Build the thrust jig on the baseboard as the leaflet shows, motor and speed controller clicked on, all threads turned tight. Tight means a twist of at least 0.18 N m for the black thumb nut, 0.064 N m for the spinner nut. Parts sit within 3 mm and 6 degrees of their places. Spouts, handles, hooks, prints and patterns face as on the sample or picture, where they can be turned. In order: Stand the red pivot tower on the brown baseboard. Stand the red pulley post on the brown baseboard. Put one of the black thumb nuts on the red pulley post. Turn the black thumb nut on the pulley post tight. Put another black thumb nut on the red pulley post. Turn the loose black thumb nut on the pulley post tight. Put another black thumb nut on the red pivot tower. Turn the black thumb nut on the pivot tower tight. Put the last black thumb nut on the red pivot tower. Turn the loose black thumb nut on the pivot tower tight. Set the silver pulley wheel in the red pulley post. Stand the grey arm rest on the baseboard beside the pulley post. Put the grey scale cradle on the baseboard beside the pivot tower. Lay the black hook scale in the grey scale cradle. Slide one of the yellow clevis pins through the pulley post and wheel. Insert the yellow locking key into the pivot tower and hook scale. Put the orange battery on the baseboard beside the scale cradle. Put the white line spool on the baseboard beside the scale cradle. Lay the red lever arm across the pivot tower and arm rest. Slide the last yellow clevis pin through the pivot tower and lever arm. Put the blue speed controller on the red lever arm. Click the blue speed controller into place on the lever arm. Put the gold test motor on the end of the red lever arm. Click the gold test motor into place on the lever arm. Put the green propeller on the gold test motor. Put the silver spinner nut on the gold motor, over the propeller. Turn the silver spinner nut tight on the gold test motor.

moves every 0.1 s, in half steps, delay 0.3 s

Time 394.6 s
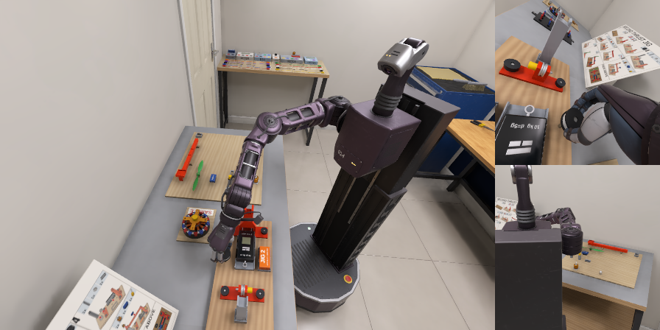C542 R489675338500600499445500416028t513518604i520558606m505559605r491535547l482535543e521607418

hold
hold
Rt502512498r500501499
hold
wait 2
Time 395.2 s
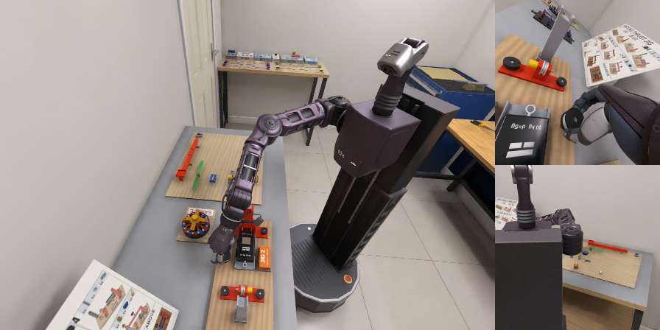C542 R489676338500600499445499416028t513518604i520558606m505559605r491535547l482535543e522608417

hold
hold
R507502502500500502500
R511506503501500504500e497504503
R511508501e498510509
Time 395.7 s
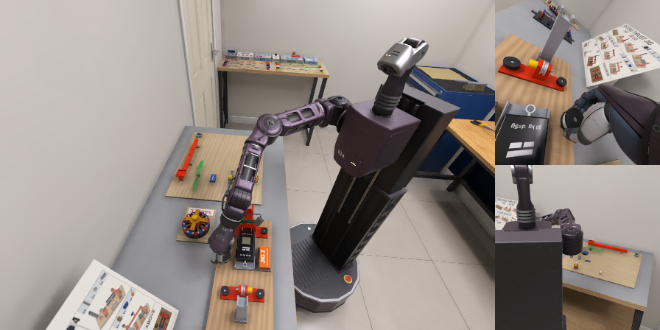C542 R489676338500600499445499416028t513518604i520558606m505559605r491536547l482535542e522608417

R506506500
R502506500500500502500
R500506500
R502506500
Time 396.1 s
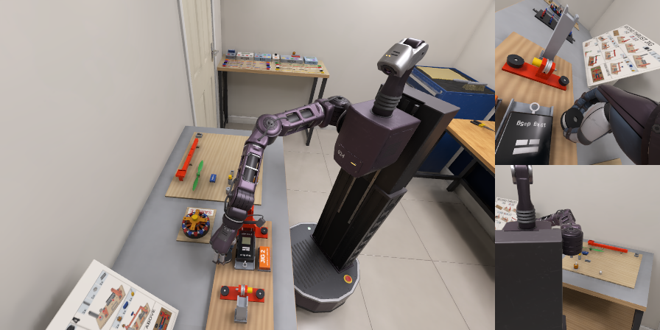C542 R490677338498600499445499416028t513518604i520558606m505559605r491536547l482535542e522609418

R502504501
hold
hold
hold
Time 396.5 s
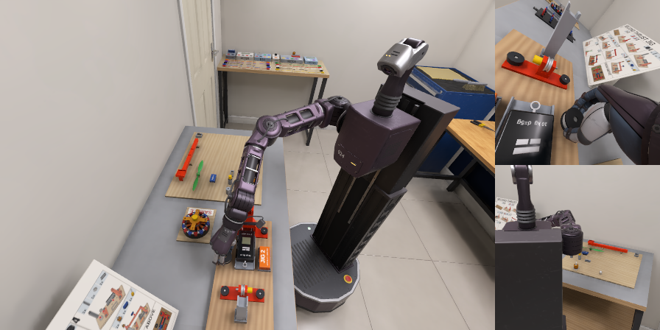C542 R490678338498600500445498416028t513518604i520558606m505559605r491536547l482535542e522610418

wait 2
R504508499t500512497i499493498m500495499
R504512499
R504516501
R502514500
R502514500
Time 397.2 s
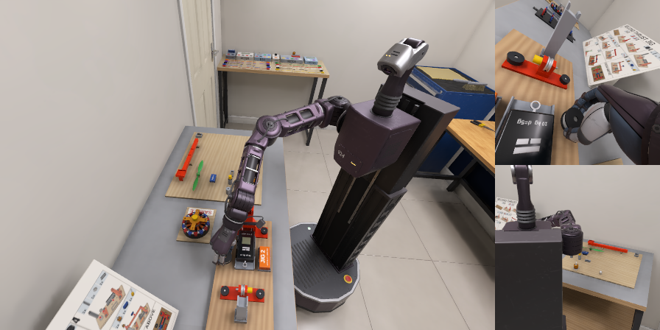C542 R490678338497600500445498416028t513518604i520559606m505559605r491536547l482535542e522610418

R504512499
hold
hold
hold
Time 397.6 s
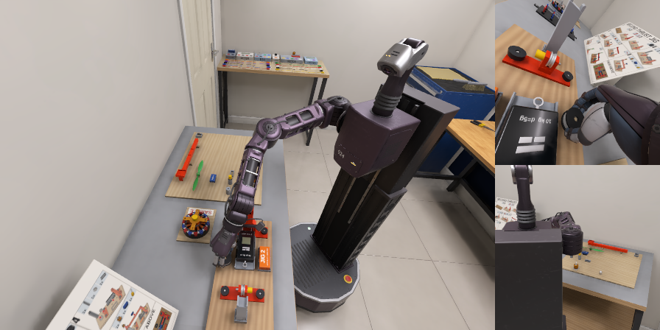C542 R490682338498600500445499416028t512519604i520559605m505560605r491536547l482535542e522612417

Rt503511498m499494498
hold
hold
Rt501506499i500496499m500497499
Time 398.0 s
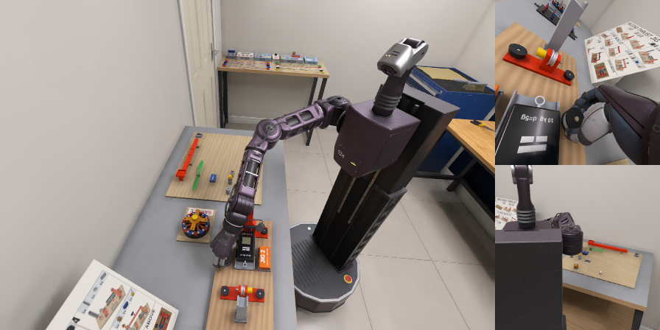C542 R490683338498600500445498416028t512519604i520559605m505560605r491536547l482535542e522613417

Rt499500500i500499500m501500500
Rt499498500i500502500m501503500
Rt500496500i500504500m500504500
R502500501t500492500i500510500m500509500r500500501l500500501
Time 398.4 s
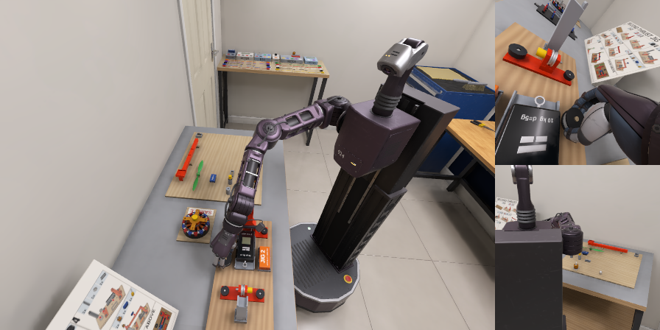C542 R490683338498600500445498416029t513518604i520559605m505559605r491536547l482535542e522613417

Rm500507500r500498505l500498504
Rt500496500i499505500r500499504l500499503
Rm500501500r500498504l501498505
Rr500500504l500500503
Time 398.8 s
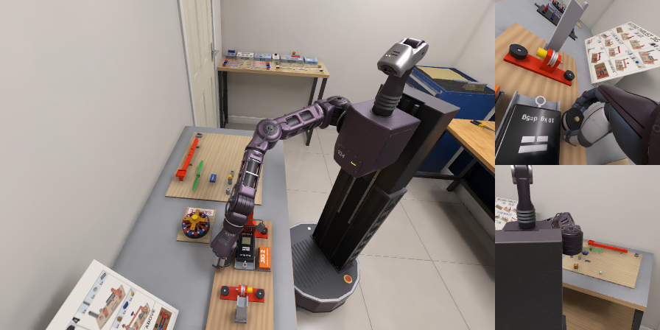C542 R490683338498600500445498416042t512512604i521566606m505566605r491536547l481535543e522613417

Rr500500504
Rl500500501
Rl501500501
hold
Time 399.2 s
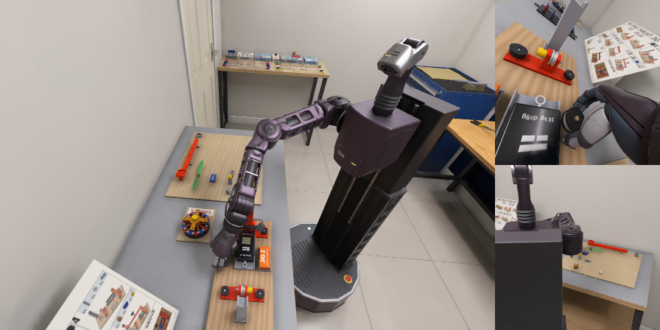C542 R490683338498600500445498416047t512510604i520569606m505569605r491534553l482533548e522613417

R502496500
R502480501500502500500l500500501
R500462508500504500500
R492450535500510500500l500499501
R484450566500518500500
R475452589500524500500e473444581
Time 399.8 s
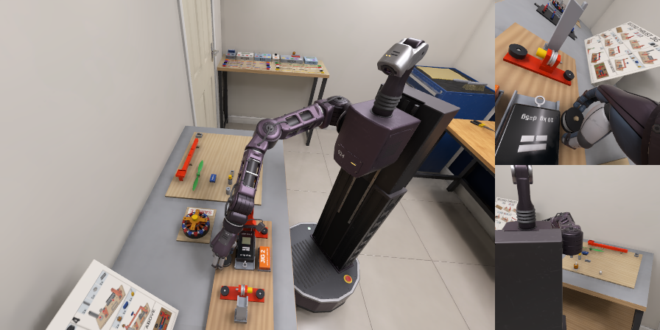C542 R490682338498600500445499417047t512510604i520569606m505569605r491534555l482533549e522612418

R468454601500528500500e477446582
R464460602500528500500
R460466603500528500500
R458470603500528500500
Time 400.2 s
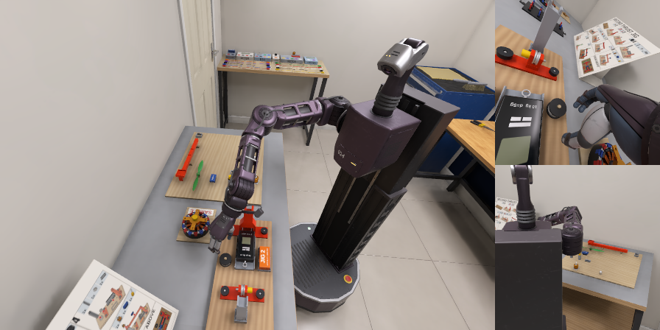C542 R487672349497600500436498423047t512510604i520569606m505569605r491534555l482533550e517603428

R456476604500528500500e497476579
R455480606500528502500
R452484605500528502500
R452488605502528500500
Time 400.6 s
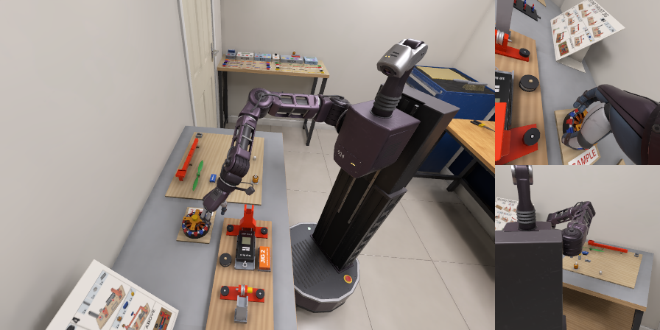C542 R479665370497600499423498436047t512510604i520569606m505569605r491534555l482533550e515596446

R450492605500528500500
R452496605500526500500e512496563
R452498605500526500500e511510561
R452500605500526500500e513518561
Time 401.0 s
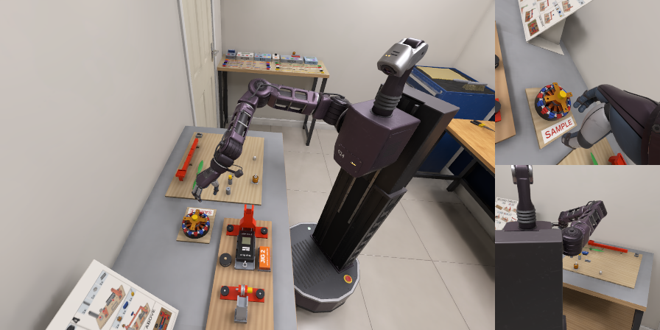C542 R469662391497600500412497452047t512510604i520569606m505569605r491534555l482533550e515594460

R453504607500526500500
R452506605500524500500
R453508607500524500500
R455512606502524500500
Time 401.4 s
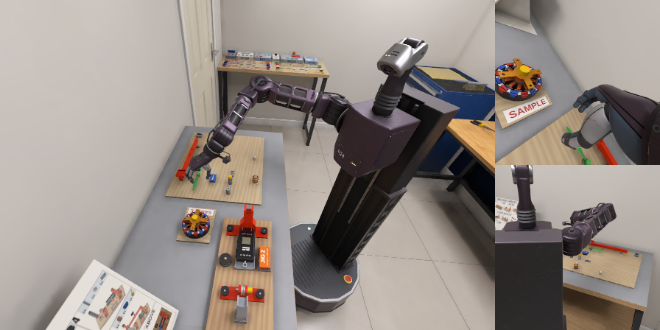C542 R459662412497600500405497469047t512510604i520569606m505569605r491534555l482533550e517596473

R456514606500524500500e508510525
R456516606500524500500
R457516608500522500500
R460520605501522498500
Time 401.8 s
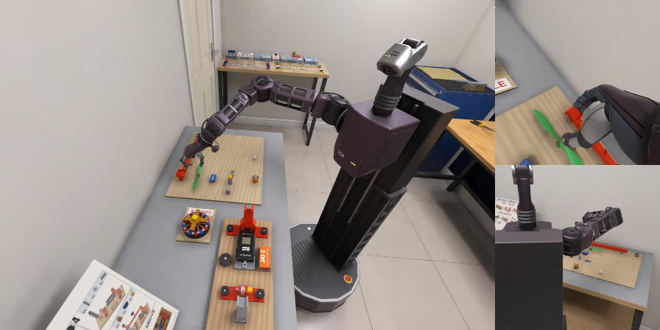C542 R449664433498600500401498485047t512510604i520569606m505569605r491534555l482533550e520599481

R465520599501520498500
R475526574500516498500
R487528547
R495518520500504502500
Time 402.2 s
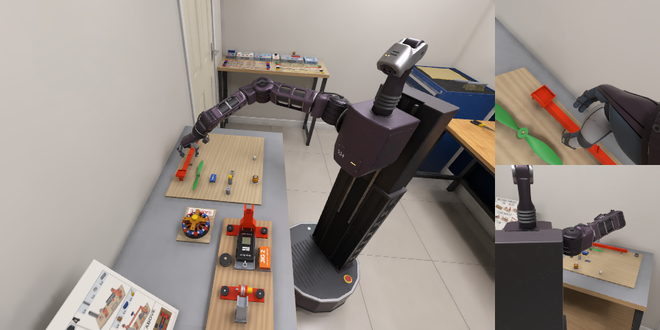C542 R440667454499600500400499501047t512510604i520569606m505569605r491534555l482533550e521602485

hold
hold
R504498499
hold
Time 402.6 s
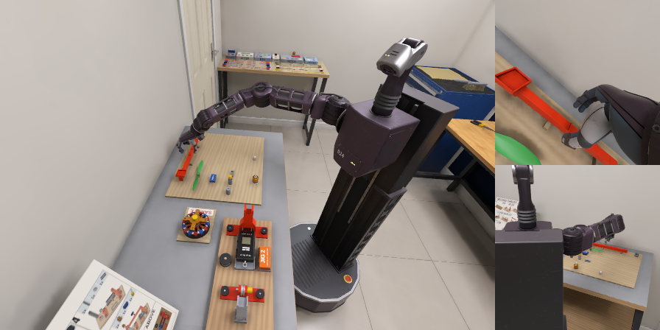C542 R436673465500600500400500508047t512510604i520569606m505569605r491534555l482533550e521607484

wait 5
R503496497
hold
hold
R504498499
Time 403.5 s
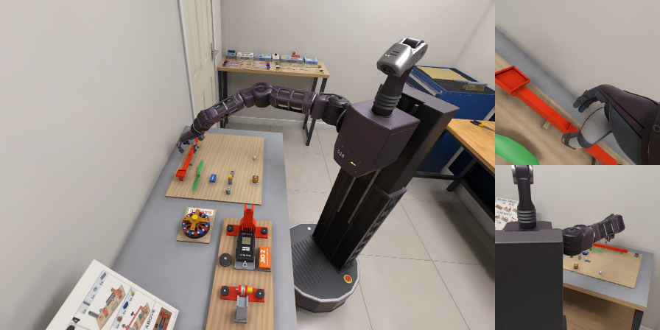C542 R436673465499600500400499508047t512510604i520569606m505569605r491534555l482533550e521607484

hold
R504500499t501505500i500495500m500495500
R503512497
R502524493500500498500t500505500i500495500m500495500
R500530494t500503500i500498500m500499500
R500532494t500507499i500496499m500497499r500500499l500500498
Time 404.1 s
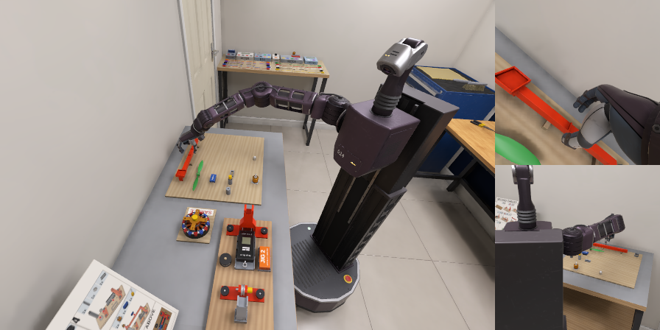C542 R437673465499600500400499508045t512511604i520568606m505568605r491534555l482533550e521607484

R503530495t500501500i500498500m500499500r500499500l501500500
R503528497t500505499i500496499m500496499r500500499l501500499
R504518499t500498500i500501500m500500501r500500501l500500501
hold
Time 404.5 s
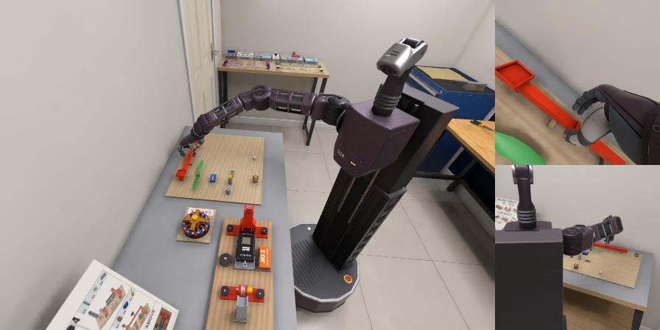C542 R436678464501600500400501508034t513516604i520563605m505563605r491534555l482533550e520610482

Rt500497501
Rm500501500
hold
Rt500505500i500496500m500494499
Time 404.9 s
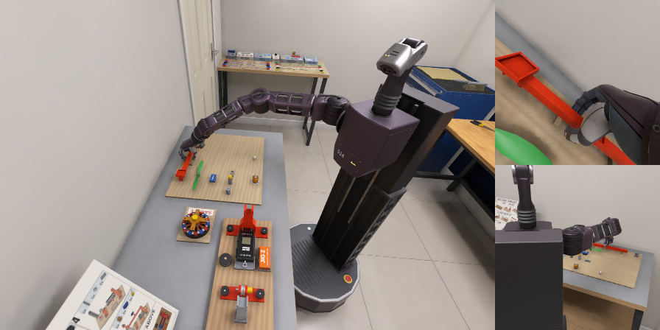C542 R436682464500600500400500508032t513517604i520562605m505562606r492534555l482533550e520612481

Rm500495500
Rt500505500i500496500m500495500
Rt500505500i500496500m500495500
Rt500504500i500496500m500495500
Rt500504500i500496500m500495500
Rt500504500i500496500m500495500
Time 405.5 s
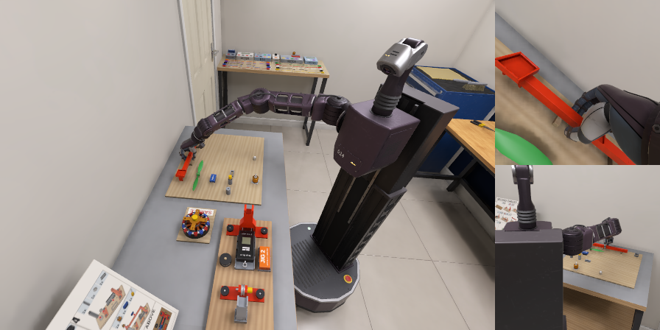C542 R436682464500600500400500508025t513521604i520559605m505557605r492534556l482533550e520612481

Rt500504500i500496500m500495500
Rt499500500i500496500m500499500
Ri500496500
Rt500502499i500499500m500498499
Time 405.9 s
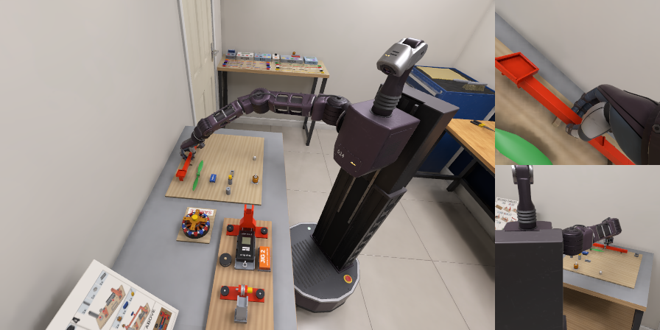C542 R436682464500600500400500508015t513525605i520554605m505552606r492534556l482533550e520612481

Rt501508498i500499499m500496498r500500499l501500499
Rt501513497i500497499m500494498r500500498l501500498
Rt501515496i499495498m500493497r500500497
Rl501500498
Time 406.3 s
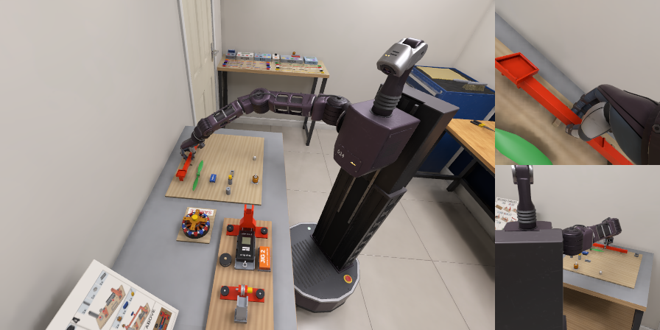C542 R436682464500600500400500508014t512524605i520551605m505551606r492534556l482533550e520612481

Rt501512496r500500498l501500498
Rr500500498
Rr500500498l500500498
hold
R504494499r500500498l500500498e500492500
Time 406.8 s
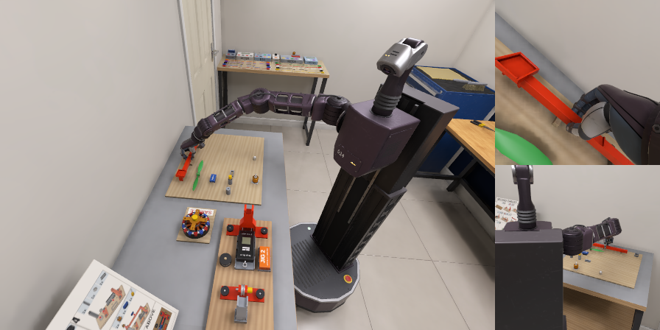C542 R436682464500600500400500508012t513527604i520551605m506551605r492534552l483533547e520612481

R502480500e500484502
R503464495
R511456479m499492497r500501498l500501499
R520456458
R529460435
